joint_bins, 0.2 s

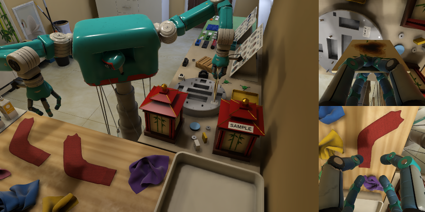R joints 83 74 -59 107 104 -102 -56, 431 -310 336, 1 0 -100, -33 95 -1, 42, tips 0 -28 123, 28 0 123, 0 27 123, -27 0 123. L joints 57 116 -59 126 -73 76 47, 300 473 258, 0 0 -100, 93 36 0, 2, tips 0 7 123, 7 0 122, 0 -9 123, -9 0 123. Torso joints 448. Base. Camera 1115 -34 872, -73 17 -66, 25 97 -2

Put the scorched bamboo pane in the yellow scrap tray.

128 128 128 128 128 128 128 84 128 128 128 128 128 128 128 128 128 128 128 128 123 129 126 121 125 130 138 0 128 128 128 128 128 128 128 128 128 128 128 128 128 128 128 128
